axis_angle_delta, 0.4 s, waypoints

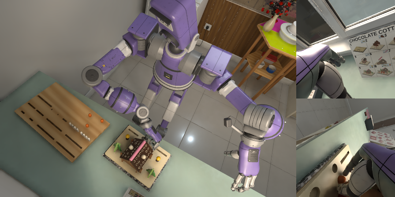R 401 105 39, 55 9 -83, -13 99 2, 12, tips 15 27 124, 15 64 126, 7 45 63, -11 43 55. L 463 399 396, 0 0 -100, -86 -50 0, 96, tips 15 12 123, 21 -106 124, 4 -106 125, -13 -107 122. Base. Camera 802 145 1057, -55 -16 -82, -47 87 14

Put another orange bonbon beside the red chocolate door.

right position: 0.0 0.0 1.2; gripper: 1.1; thumb: 0.0 0.2 0.1; index: 0.0 0.1 0.0; middle: 0.0 -0.1 0.5; ring: 0.1 -0.3 0.7
